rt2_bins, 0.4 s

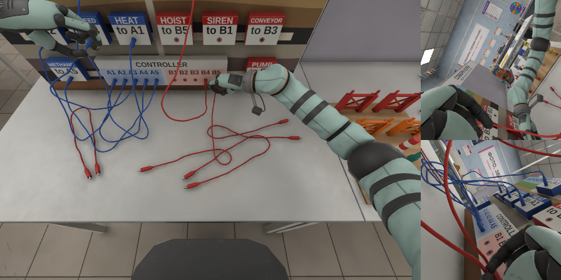R 634 -13 72, 38 45 -81, 11 84 52, 0, tips 14 32 91, 16 45 92, 5 38 52. L 480 209 308, 30 -40 -87, -6 90 -44, 7, tips 15 -26 90, 15 -54 91, 6 -37 63. Base. Head 0 46. Camera 179 1 501, 52 0 -85, 0 -100 0

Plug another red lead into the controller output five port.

0 135 131 123 128 128 128 255 128 128 128 128 128 128 128 128 128 128 128 128 128 128 128 232 128 128 128 128 128 128 128 128 128 128 128 128 128 128
